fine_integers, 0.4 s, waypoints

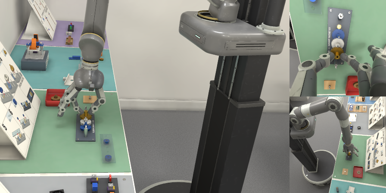R 489 -108 824, 5 -1 -100, 99 -15 6, 16, tips 0 -22 176, 30 94 177, 0 17 178, -30 95 177. Camera 749 1143 1502, -33 -84 -43, -94 33 10
48855,-10819,82439,23465,20197,516,1569,0,-2162,17554,3034,9427,17659,0,1737,17789,-3034,9451,17663

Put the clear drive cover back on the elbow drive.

48868,-10817,83322,23463,20196,516,3656,0,-3466,17561,3034,12093,16021,0,3285,17791,-3034,12133,16012
